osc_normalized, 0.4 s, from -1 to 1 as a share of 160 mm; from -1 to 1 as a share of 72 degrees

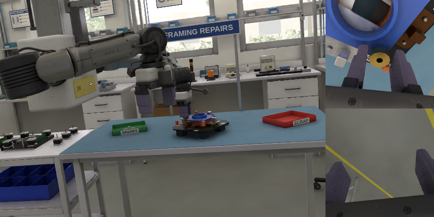R 470 -400 257, 0 0 -100, 47 88 0, 94. L 454 215 102, 0 0 -100, -21 -98 0, 34. Base. Camera 677 -1312 412, -21 96 -18, 98 19 -12

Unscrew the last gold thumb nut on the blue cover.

[0.000, 0.000, 0.000, 0.000, 0.000, 0.000, -1.00, 0.000, -0.001, -0.002, 0.000, 0.000, -0.418, 0.27, 0.000, 0.000, 0.000]
